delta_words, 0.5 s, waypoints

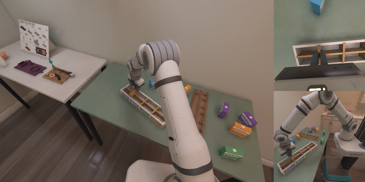R 0 685 642, 6 100 7, 69 1 -72, 7. Base. Camera 1588, 0 74 67, 100 0 0

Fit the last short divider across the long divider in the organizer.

R left 3 down 7 near 1 tipnear 1 close 7 B500500500
